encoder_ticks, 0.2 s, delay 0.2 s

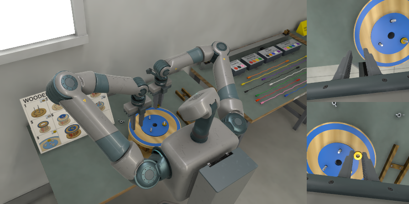R joints 111 32 -97 122 -73 85 -99, 473 -107 1065, 0 0 -100, 12 -99 0, 23. L joints 134 26 -111 135 120 -65 96, 376 86 1096, 0 -1 -100, 4 -100 1, 34. Torso joints 699. Base. Camera -363 559 2115, 57 -43 -69, -54 -84 8
3311,2416,949,3438,1220,3013,922,23,3575,2347,781,3579,3417,1311,3143,34,699,0,0,2048

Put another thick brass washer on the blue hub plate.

3293,2320,947,3432,1208,2976,1032,12,3586,2413,764,3602,3416,1282,3104,34,698,0,0,2048
